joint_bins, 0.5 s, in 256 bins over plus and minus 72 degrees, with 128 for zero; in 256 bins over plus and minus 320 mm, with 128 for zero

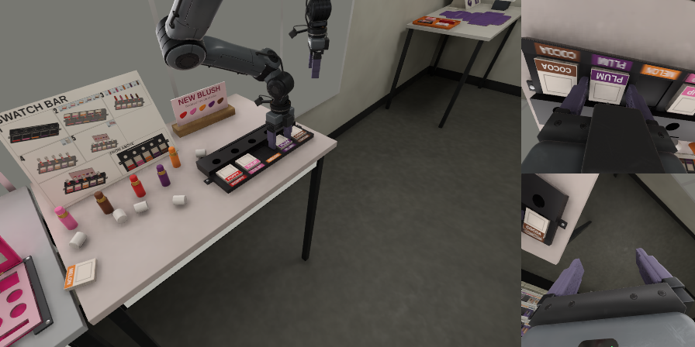R joints 57 58 -93 122 -72 -30 -76, 301 -255 181, 0 0 -100, 71 -71 0, 94. L joints 44 14 -107 92 -60 -45 -17, 213 26 28, 0 0 -100, -1 100 0, 70. Torso joints 670. Base. Camera -345 612 598, 56 -49 -67, -68 -73 -4

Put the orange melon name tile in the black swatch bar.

128 128 128 128 128 128 128 255 132 149 131 153 120 125 142 190 128 128 128 128
